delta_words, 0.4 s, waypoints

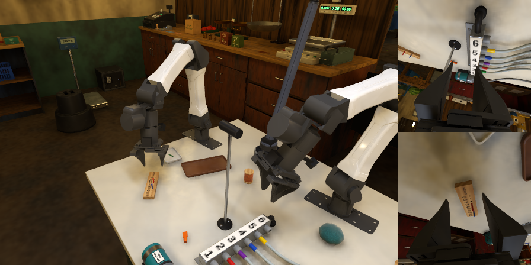R -164 542 767, -1 96 -28, 100 0 -3, 60. L 183 471 530, -53 84 -7, 35 14 -92, 40. Camera 1394, 0 48 88, 100 1 0

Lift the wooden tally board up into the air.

R right 2 down 22 near 11 tipnear 1 ccw 2
